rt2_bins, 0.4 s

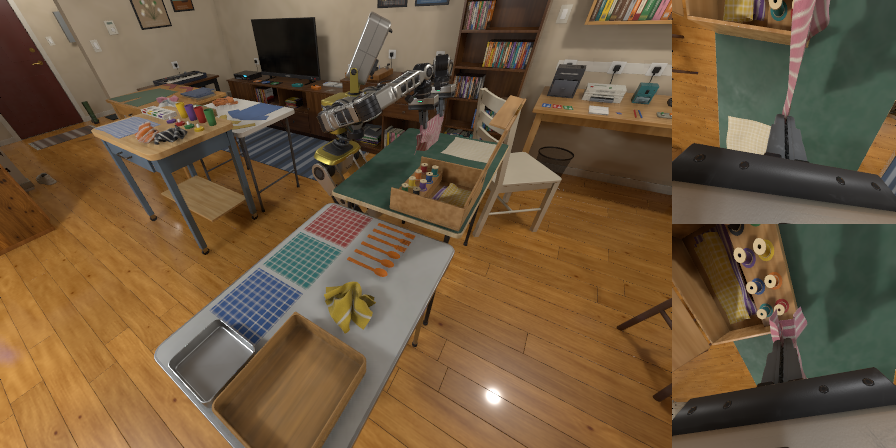R 419 -28 263, 16 1 -99, -99 -1 -16, 2. L 417 146 262, 16 -5 -99, -99 0 -16, 2. Base. Camera 899 -1179 728, -52 57 -63, 78 63 -7

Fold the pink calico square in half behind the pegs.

0 153 89 128 128 120 131 250 151 88 128 126 119 131 255 128 128 128
